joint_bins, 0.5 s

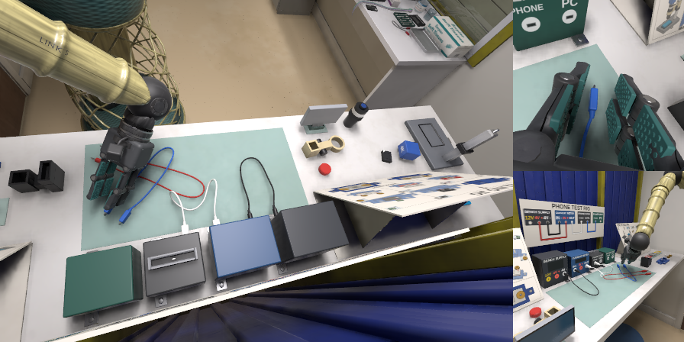R joints 127 33 27 118 -106 -84 -28, 684 -388 859, 18 -74 -64, -97 -24 0, 31. Torso joints 569. Base. Camera 980 -389 1426, -17 45 -88, 73 65 20

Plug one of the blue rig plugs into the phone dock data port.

114 96 118 113 127 109 98 41 128 128 128 128
